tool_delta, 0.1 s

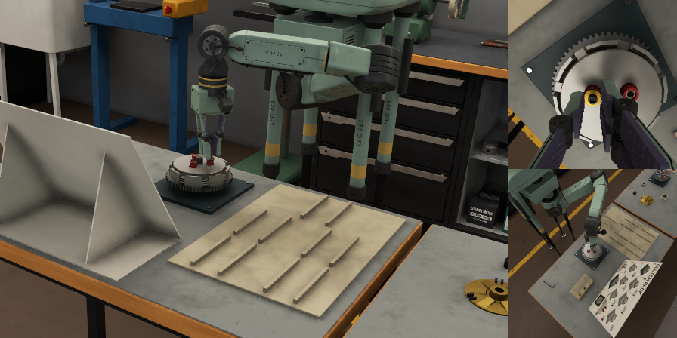R -69 555 1452, 0 100 0, -90 0 -44, 16. Base. Camera 655, 2 38 92, 100 -5 0

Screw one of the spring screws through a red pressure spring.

R499500503500500440500
